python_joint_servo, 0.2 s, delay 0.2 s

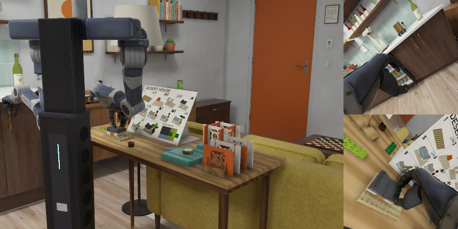R joints -28 39 -35 62 -17 -101 76, 477 47 68, -10 -19 -98, 89 -46 0, 34, tips 15 22 124, 24 71 125, 6 71 125, -10 40 66, -22 39 59. L joints -1 -3 62 109 4 -43 -2, 303 599 143, 22 39 -89, -45 -77 -45, 46, tips 15 -16 124, 24 -77 126, 6 -78 126, -10 -40 66, -21 -39 59. Torso joints 630. Base. Camera -1310 -769 523, 94 27 -20, 27 -96 0
right.servo_j([-0.496, 0.684, -0.615, 1.082, -0.299, -1.770, 1.334])
right.gripper.move(0.034)
right.move_thumb(0.015, 0.022, 0.124)
right.move_index(0.024, 0.071, 0.125)
right.move_middle(0.006, 0.071, 0.125)
right.move_ring(-0.010, 0.040, 0.066)
right.move_little(-0.022, 0.039, 0.059)
left.servo_j([-0.010, -0.054, 1.090, 1.894, 0.078, -0.758, -0.035])
left.gripper.move(0.046)
left.move_thumb(0.015, -0.016, 0.124)
left.move_index(0.024, -0.077, 0.126)
left.move_middle(0.006, -0.078, 0.126)
left.move_ring(-0.010, -0.040, 0.066)
left.move_little(-0.021, -0.039, 0.059)
torso.move(0.630)
base.move(0.000, 0.000, 0.000)

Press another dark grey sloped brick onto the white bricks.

right.servo_j([-0.545, 0.751, -0.612, 0.951, -0.283, -1.788, 1.316])
right.move_index(0.024, 0.072, 0.125)
right.move_ring(-0.010, 0.040, 0.067)
right.move_little(-0.021, 0.039, 0.059)
left.servo_j([-0.010, -0.052, 1.091, 1.892, 0.078, -0.758, -0.037])
left.move_thumb(0.015, -0.017, 0.125)
left.move_ring(-0.011, -0.041, 0.065)
left.move_little(-0.021, -0.040, 0.059)
